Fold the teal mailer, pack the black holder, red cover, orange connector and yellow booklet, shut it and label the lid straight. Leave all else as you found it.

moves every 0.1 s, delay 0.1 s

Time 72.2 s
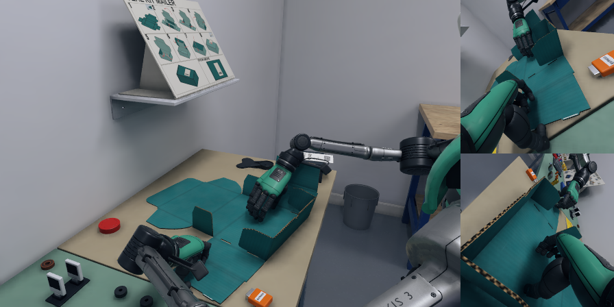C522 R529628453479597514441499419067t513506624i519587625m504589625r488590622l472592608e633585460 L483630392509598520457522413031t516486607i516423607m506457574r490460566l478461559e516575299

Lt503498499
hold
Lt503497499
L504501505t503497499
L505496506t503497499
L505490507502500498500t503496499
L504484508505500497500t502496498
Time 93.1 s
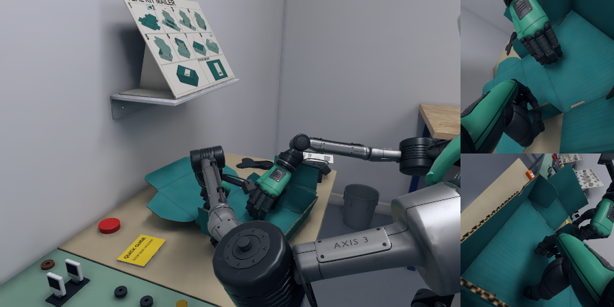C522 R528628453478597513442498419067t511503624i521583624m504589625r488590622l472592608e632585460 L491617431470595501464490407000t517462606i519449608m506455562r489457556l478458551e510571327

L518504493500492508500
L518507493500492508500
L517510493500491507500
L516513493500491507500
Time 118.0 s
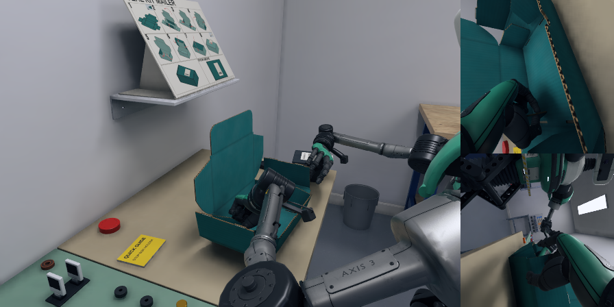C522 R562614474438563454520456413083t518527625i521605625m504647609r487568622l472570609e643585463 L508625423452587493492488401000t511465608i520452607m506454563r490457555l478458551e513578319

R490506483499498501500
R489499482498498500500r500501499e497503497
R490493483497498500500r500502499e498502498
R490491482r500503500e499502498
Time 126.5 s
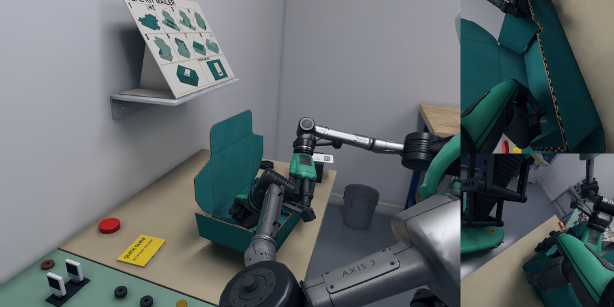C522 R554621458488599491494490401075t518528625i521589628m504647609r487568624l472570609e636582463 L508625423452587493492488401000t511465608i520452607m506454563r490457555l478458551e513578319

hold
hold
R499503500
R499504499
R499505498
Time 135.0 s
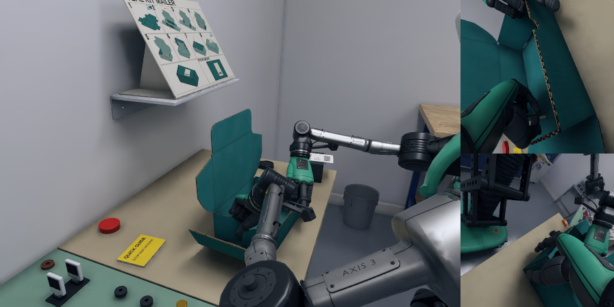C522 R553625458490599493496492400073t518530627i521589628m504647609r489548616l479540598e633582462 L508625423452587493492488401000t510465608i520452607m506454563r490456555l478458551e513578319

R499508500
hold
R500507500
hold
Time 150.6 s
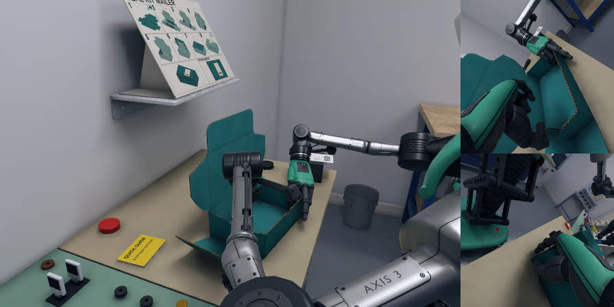C522 R554628460487599491503491400048t514552618i520586627m503645610r488558621l475561609e633582463 L512603416487596526460519410029t515483608i516422608m506457574r490460566l479460559e511568301

L499514483512508475500t501501500
L498523488509506481500
L498530495505503490500
L498528506e503513509
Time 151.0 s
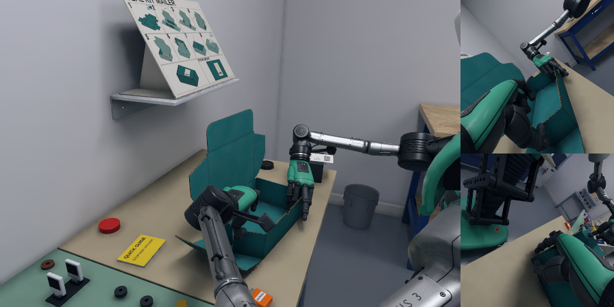C522 R554628460487599491503491400048t514552618i520586627m503645610r488557621l475561609e633582463 L513608410518590541462544419031t516485607i516421608m506457574r490460566l479460559e516571293

L499519518e498512519
L501509526e496510524
L505504527
L510500525500500500500
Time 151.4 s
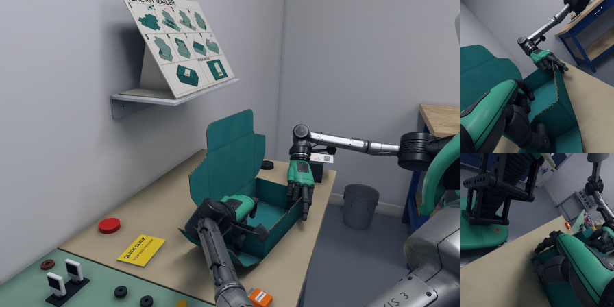C522 R554628460487599491503491400048t514552618i520586627m503645610r488557621l475561609e633582463 L513615417519589541462545419031t516485607i516421608m506457574r490460566l479460559e516577299

L516500522
L520500518
L523500514
L525500509
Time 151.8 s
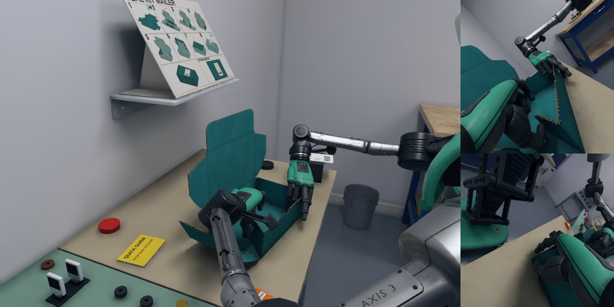C522 R554628460487599491502491400048t515553618i520586627m503645610r488557621l475561609e633582463 L521615426520589541462545419031t516485608i516421608m506457574r490460566l479460559e516580306

L526500504t500499499
L522500501
L514500500t500499499
L504499500
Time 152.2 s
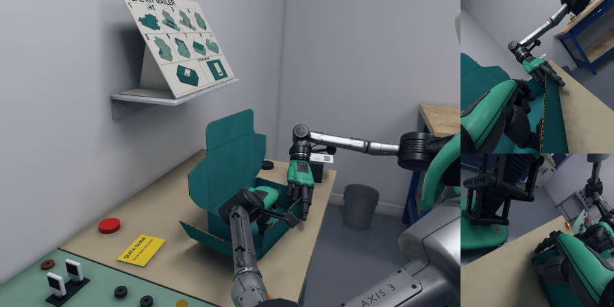C522 R554628460487599491502491400048t515552618i520586627m503645610r488557621l475561609e633582463 L529615427519589541462545419030t516484607i516421608m506457574r490460566l479460559e516580306

L496498500t500501500
L489492500
L483482500
L482473499e493487500
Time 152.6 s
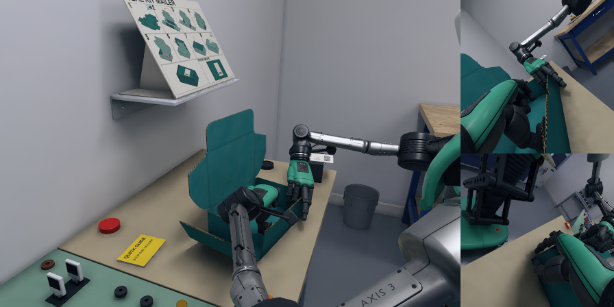C522 R554628460487599491502491400048t515552618i520586627m503645610r488557621l475561609e633582463 L527613427519589541462545419030t515484607i516421608m506457574r490460566l479460559e516580306

L486468498e492485499
L491473498e494488498
L496485499
hold
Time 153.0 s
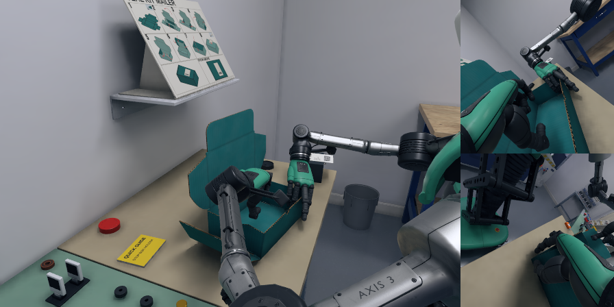C522 R554628460487599491502491400048t514552618i520586627m503645610r488557621l475561609e633582463 L522602426519589541462545419031t515484607i516421608m506457574r490460566l479460559e513575306

hold
hold
hold
hold
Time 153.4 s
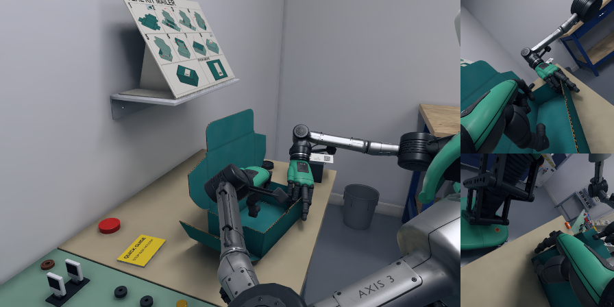C522 R554628460487599491502491400048t515552618i520586627m503645610r488557621l475561609e633582463 L522602426519589541462545419031t515484607i516421608m506457574r490460566l479460559e513574305

hold
L491486492
L482473482500500501500
L474470474501502506500
L472478471502503510500
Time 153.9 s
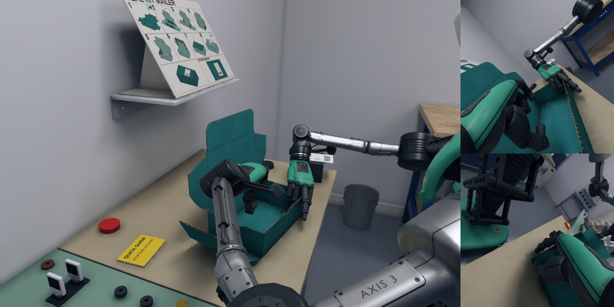C522 R554628460487599491503491400048t515553618i520586627m503645610r488557621l475561609e633582463 L519597423519589541462545419031t516484607i516421608m506457574r490460566l479460559e512572303

L470484469502504514500
L469488468503505515500
L468490468503506516500
L467491468503505517500e505481478
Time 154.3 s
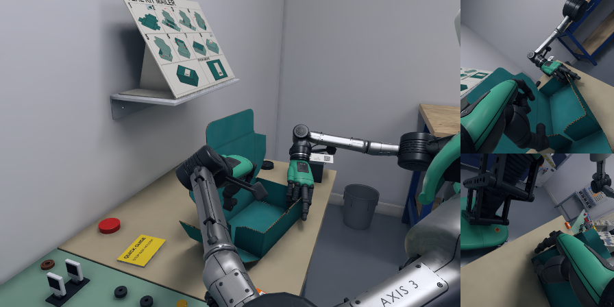C522 R554628460487599491502491400048t515553618i520586627m503645610r488557621l475561609e633582463 L507589410505590544450540423031t516484607i516421608m506457574r490460566l479460559e513566293

L467491467502505517500
L470491469502505516500
L481495480501503510500
hold
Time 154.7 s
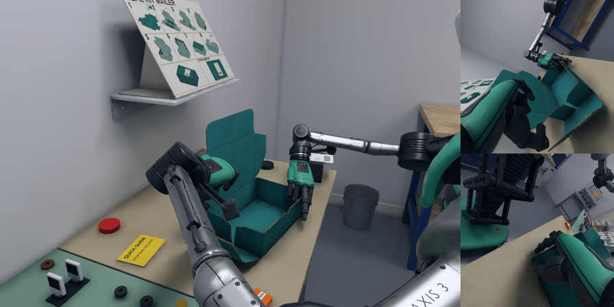C522 R554628460487599491502491400048t514552618i520586627m503645610r488557621l475561609e633582463 L493585397488587548436530429031t516484607i516421608m506457574r490460566l479460559e516558284

hold
Rm503503497
Rm504505496
Rm504504497 Lt501501501i500499502m500500501
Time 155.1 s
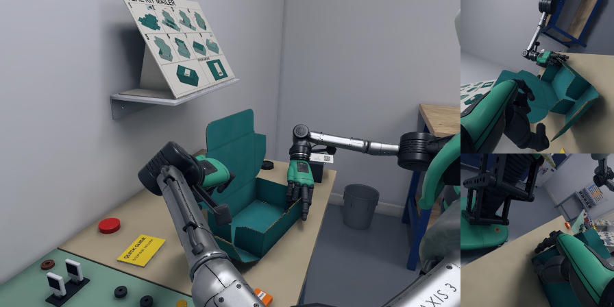C522 R554628460487599491502491400048t515553618i520586627m504646609r488557621l475561609e633582463 L491585396485586548435528430031t516484607i516421608m506457574r490460566l479460559e516557283

Lt502504508i500494510m499499512r500501505l500501501
Rm499497503 Lt503513515i501483516m498489533r499498527l501504513
Rm496494506 Lt498521514i503479513m498460546r496471551l499491538
Lt498521508i505485506m498441536r498443548l495458546
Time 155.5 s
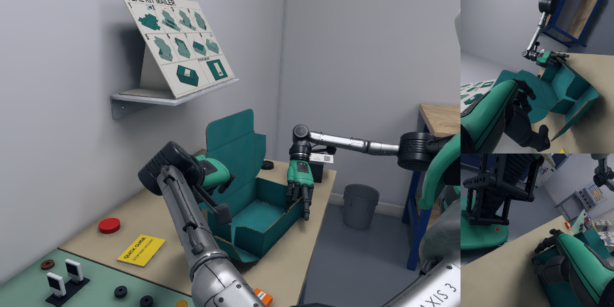C522 R554628460487599491502491400050t515553618i520586627m507649607r488557621l475561609e633582462 L491585396485586548435528429049t518494619i516407623m505452600r489461585l480464568e516557283

Lt499513502m500450516r499445526l491438528
Rm499500499 Lt500505500i502497499m500477501r501466504l495450505
Rm499502497 Lt499503499m500492499r500482498l499475494
Rm498503495 Ll500490496
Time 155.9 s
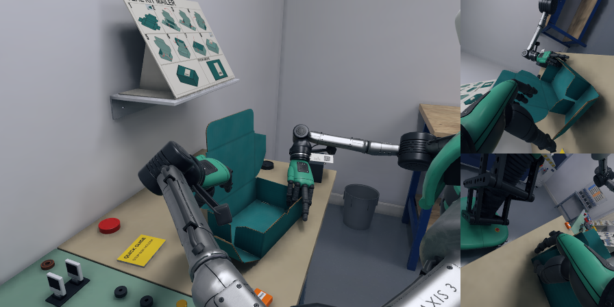C522 R554628460487599491503491400048t514552618i520586627m504646609r488557621l475561609e633582462 L491585395485586548435528429096t516511624i521398625m504397626r488403624l472406607e516557283

Rm498502497 L497503497501501500500t499494501i500503500m500505500r500504499l500512504
Rm499500500 L493507491503502499500t500488501i500509500m500512500r500510499l500506503
Rm501499502 L490510487504502497500t500485501m500512500r500510499
L490512486504502497500t500488500i501506498m500512500r500510500l500503501
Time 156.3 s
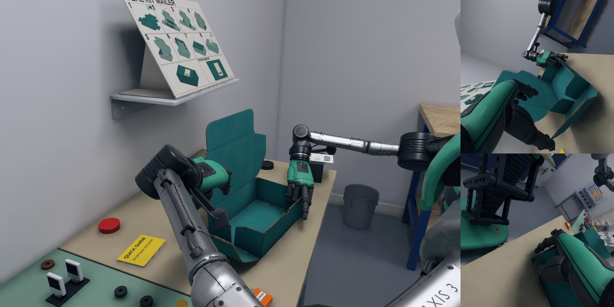C522 R554628460487599491502491400049t515553618i520586627m503649605r488557621l475561609e633582462 L490586394486586550434530431088t515505624i520403627m504401625r488402622l472407607e517557282

L490512486504503497500t500494500i500507499m500510500r500506500l500508502
L490512486504503497500t500494500i500504500m500505500r500505500
Rm501497503 L490513486504503497500t500499500i500501500m500500499r500505500
Rm501496505 L490514487504502497500t500490500i500505500m500502500
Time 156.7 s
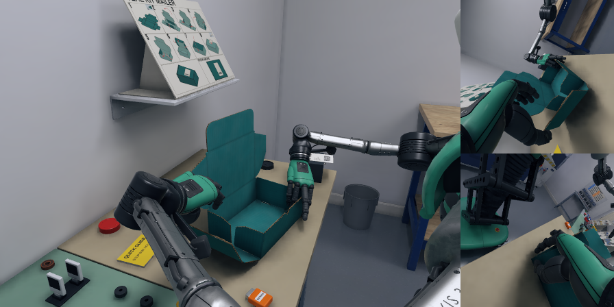C522 R554628460487599491502491400049t515553618i520586627m504648607r488557621l475561609e633582462 L486591388492583556433537435066t515494624i521413625m504414625r488411621l472413609e518557280

Rm501495506 L491515489504502497500t500499500i500502500r500502500
L492516491504502497500t500492500i500505500m500503500r500501500
Rm499496503 L494518493503503498500t500503500i500501500m500501500
Rm497498501 L496520495503502498500
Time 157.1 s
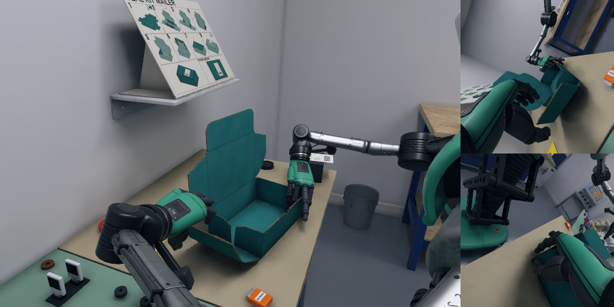C522 R554628460487599491503491400049t514552619i520586627m506646610r488557621l475561609e633582462 L483596384497579561433543440058t515488625i521416625m504416625r488415622l472413609e519560280

L498521497503502497500i500499500
L499521498503502497500e499510506
L499516499502502498500
L499508500
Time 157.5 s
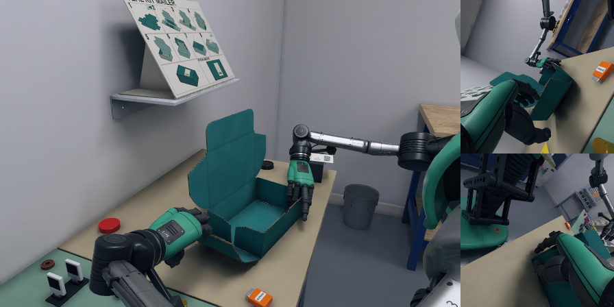C522 R554628460487599491503491400048t514552618i520586627m504645610r488557621l475561609e633582463 L482604382502576564433549444060t515491625i521416625m504416625r488415622l472413609e519565282

L499502501500500500500
hold
hold
L502511503501500499500
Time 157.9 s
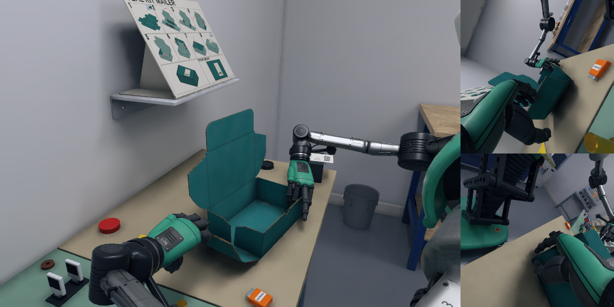C522 R554628460487599491503491400048t514552618i520586627m503645610r488557621l475561609e633582463 L482606382503576565432549445060t515491625i521416625m504416625r488415622l472413609e519566283

L505520508503501498500
Rm501503497 L509520514503501498500
Rm502504496 L512512520502501498500
Rm502505495 L515506523502501499500
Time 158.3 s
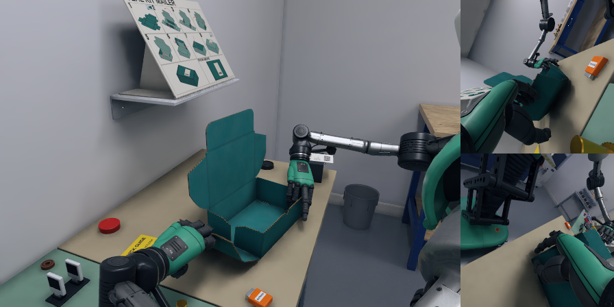C522 R554628460487599491503491400049t515553618i520586627m504647608r488557621l475561609e633582463 L484612386505573568433553448060t515491624i521416625m504416625r488415622l472413609e520570285

L516504524502501499500
Rm500500501 L515501523501501499500
Rm498495505 L516499523501501499500
L516497524e498504508
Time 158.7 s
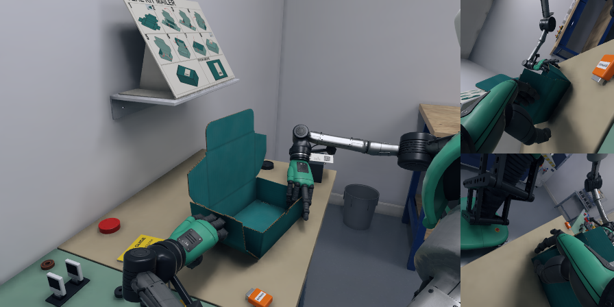C522 R554628460487599491502491400050t515553618i520586627m505649606r488557621l475561609e633582463 L492613397508572569433555450060t515491624i521416625m504416625r488415622l472413609e520575290

L516496524501500499500e498503508
Rm498497502 L515494524502501499500m500499500e498504509
L515493523
Rm499499500 L515492523502501499500
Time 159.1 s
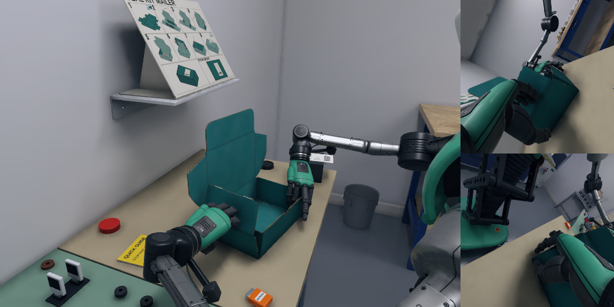C522 R554628460487599491502491400048t514553618i520586627m504645609r488557621l475561609e633582462 L497612405509571570433557452060t515491625i521417625m504416625r488415622l472413609e519576292

Rm500501499 L514492521
Rm501503498 L509495514i500498500
L505498506i501496500
hold
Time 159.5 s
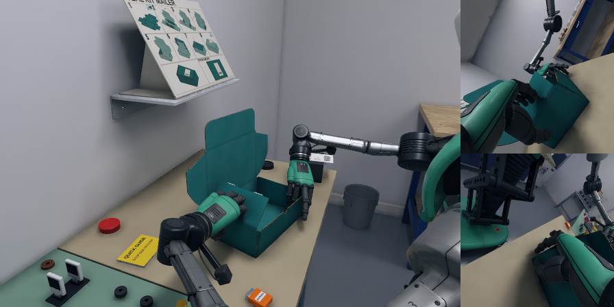C522 R554628460487599491502491400049t515553618i520586627m504648607r488557621l475561609e633582463 L502609412510570571434558453059t515491625i520418625m504415625r488415622l472413609e518578296

Li501495500
L500502500500500500500
L496500498501502499500i501495500
L490497494502505498500
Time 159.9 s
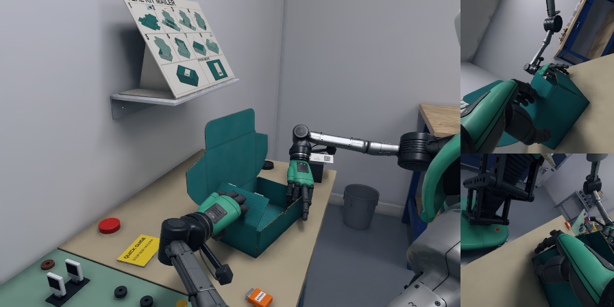C522 R554628460487599491502491400049t515553618i520586627m504648607r488557621l475561609e633582463 L502609412510569571434558453060t515491625i521416625m504415625r488415622l472413609e518579296

L488492496504506497500
L494488504505506496500i500499501
L501489513505504496500i500500501
L507496518504503497500
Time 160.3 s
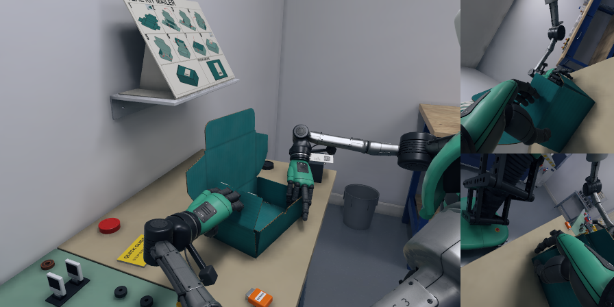C522 R554628460487599491502491400049t515553618i520586627m504648607r488557621l475561609e633582463 L500605412520563575433565463062t515491625i522413626m504415625r488415622l472413609e517581302

L510503519501500500500i500501500
L511509518495497504500i500501500e498498504
L510511516490494507500i500502499
L508511513488493509500
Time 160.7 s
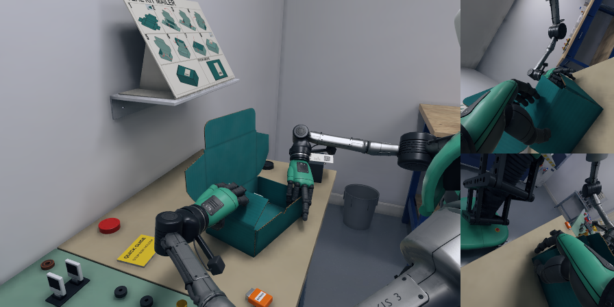C522 R554628460487599491502491400049t515553618i520586627m504648607r488557621l475561609e633582462 L504607420516568572432560458061t515491625i521415626m504415625r488415622l472413609e517581305

Rm500498502 L506509508490493508500i499501500
Rm500497503 L502505504495496505500
Rm500496504 Li500502500
hold
